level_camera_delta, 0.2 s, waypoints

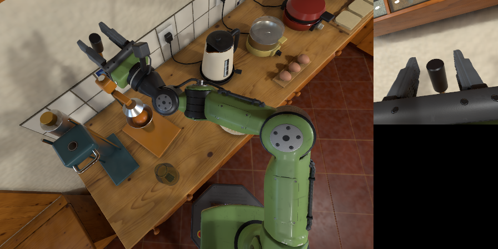R -242 325 346, -75 -31 59, 61 2 79, 55. Camera 1741, -8 93 36, 100 8 0

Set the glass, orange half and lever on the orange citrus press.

R500500500500500500460
